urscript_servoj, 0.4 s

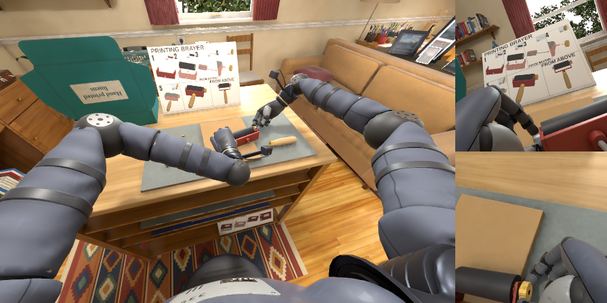R joints 85 40 -89 57 125 -77 22, 595 -202 52, -60 57 -56, 78 25 -57, 9, tips 15 30 124, 15 64 125, 6 45 64, -10 41 57, -22 41 51. L joints 89 2 -113 105 13 -103 135, 544 -76 53, 67 -14 -73, -73 -31 -60, 1, tips 16 -36 123, 17 -59 125, 7 -45 63, -11 -43 56, -22 -42 51. Torso joints 612. Head -8 49. Camera 116 -12 464, 66 -9 -75, -14 -99 0
servoj([1.4796, 0.6966, -1.5536, 0.9907, 2.1791, -1.3475, 0.3858]) # right
rq_move(231) # right
set_thumb([0.015, 0.030, 0.124]) # right
set_index([0.015, 0.064, 0.125]) # right
set_middle([0.006, 0.045, 0.064]) # right
set_ring([-0.010, 0.041, 0.057]) # right
set_little([-0.022, 0.041, 0.051]) # right
servoj([1.5585, 0.0266, -1.9702, 1.8372, 0.2255, -1.7900, 2.3590]) # left
rq_move(252) # left
set_thumb([0.016, -0.036, 0.123]) # left
set_index([0.017, -0.059, 0.125]) # left
set_middle([0.007, -0.045, 0.063]) # left
set_ring([-0.011, -0.043, 0.056]) # left
set_little([-0.022, -0.042, 0.051]) # left
set_torso([0.612])
set_head([-0.1443, 0.8502])

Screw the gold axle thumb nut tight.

servoj([1.4490, 0.7803, -1.5191, 1.1207, 2.1655, -1.2212, 0.3709]) # right
rq_move(232) # right
set_thumb([0.014, 0.030, 0.124]) # right
set_middle([0.006, 0.045, 0.063]) # right
set_ring([-0.009, 0.041, 0.057]) # right
set_little([-0.021, 0.041, 0.051]) # right
servoj([1.5485, 0.0836, -1.8695, 1.8400, 0.3408, -1.7000, 2.3094]) # left
rq_move(255) # left
set_thumb([0.018, -0.049, 0.119]) # left
set_index([0.019, -0.044, 0.119]) # left
set_middle([0.006, -0.045, 0.064]) # left
set_ring([-0.010, -0.043, 0.056]) # left
set_little([-0.021, -0.041, 0.052]) # left
